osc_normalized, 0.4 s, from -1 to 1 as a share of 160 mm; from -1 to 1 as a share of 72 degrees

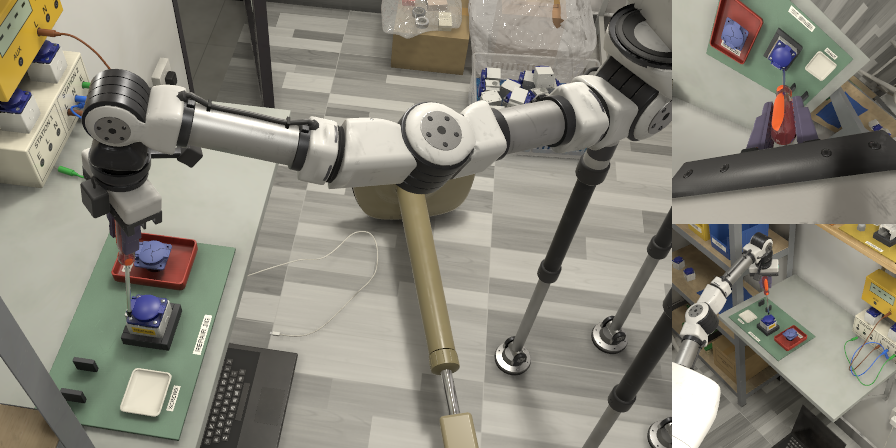R 969 4 258, 17 -2 -98, -36 93 -8, 22. Base. Camera 883 662 1066, -18 -59 -79, -96 29 0

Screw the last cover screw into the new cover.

[-0.005, 0.003, -0.002, -0.112, 0.013, 0.638, 0.99, 0.000, 0.000, 0.000]
